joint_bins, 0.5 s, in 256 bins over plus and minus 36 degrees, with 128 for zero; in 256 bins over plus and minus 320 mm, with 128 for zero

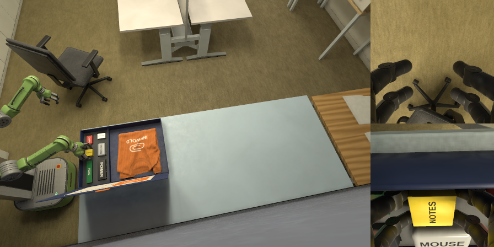R joints -22 34 12 54 142 104 79, 648 13 38, 24 0 -97, -1 100 0, 45, tips 18 -30 146, 18 31 146, -18 30 146, -18 -30 146. L joints 44 -15 61 64 55 -142 12, 370 477 65, 0 0 -100, -100 -2 0, 47, tips 18 32 147, 18 -32 147, -18 -32 146, -18 31 146. Torso joints 675. Base. Camera 1227 -516 1459, 9 41 -91, 98 -17 2

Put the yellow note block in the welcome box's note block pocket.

128 129 127 127 129 126 129 110 128 121 129 128 137 130 128 137 129 128 119 130 128 128 128 128 128 128 128 95 128 128 128 128 128 128 128 128 128 128 128 128 128 128 128 128
